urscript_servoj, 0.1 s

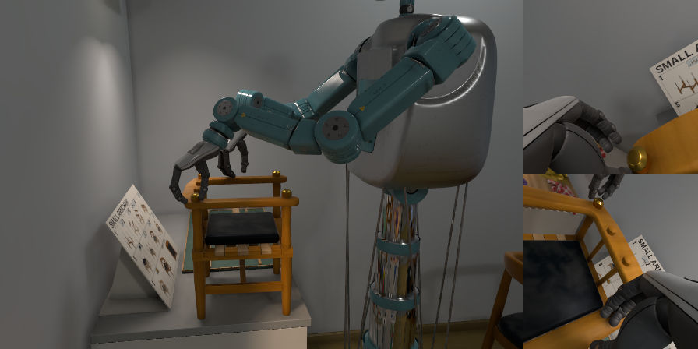R joints 41 28 -45 98 42 -83 15, 465 -141 1105, -19 -10 -98, 85 49 -21, 29, tips 15 25 125, 24 69 125, 6 69 125. L joints 47 8 -43 72 3 -85 60, 585 141 1106, 0 0 -100, -91 -42 0, 30, tips 15 -23 124, 24 -68 125, 7 -68 125. Torso joints 551. Base. Camera 494 1166 1387, -8 -97 -22, -100 8 -1
servoj([0.7125, 0.4943, -0.7879, 1.7068, 0.7339, -1.4412, 0.2690]) # right
rq_move(179) # right
set_thumb([0.015, 0.025, 0.125]) # right
set_index([0.024, 0.069, 0.125]) # right
set_middle([0.006, 0.069, 0.125]) # right
servoj([0.8216, 0.1479, -0.7449, 1.2524, 0.0606, -1.4786, 1.0445]) # left
rq_move(175) # left
set_thumb([0.015, -0.023, 0.124]) # left
set_index([0.024, -0.068, 0.125]) # left
set_middle([0.007, -0.068, 0.125]) # left
set_torso([0.551])
set_base([0.000, 0.000, 0.0000])

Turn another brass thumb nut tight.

servoj([0.7060, 0.4875, -0.8034, 1.6768, 0.7308, -1.4421, 0.2603]) # right
rq_move(156) # right
set_thumb([0.015, 0.025, 0.124]) # right
set_index([0.027, 0.086, 0.127]) # right
servoj([0.8052, 0.1680, -0.7683, 1.3127, 0.0699, -1.5124, 1.0680]) # left
rq_move(186) # left
set_thumb([0.013, -0.027, 0.124]) # left
set_middle([0.006, -0.068, 0.125]) # left
set_torso([0.550])
set_base([0.000, 0.000, -0.0003])
